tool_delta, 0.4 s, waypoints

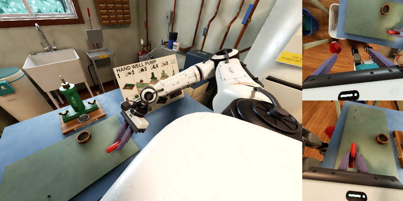R -144 453 240, -51 76 -40, -61 0 80, 25. L -310 206 -60, 0 100 0, 57 0 82, 128. Base. Head -55 40. Camera 494, 0 65 76, 100 0 0

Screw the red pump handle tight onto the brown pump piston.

R502500499500500500475 L502501500500500500460 B500500500
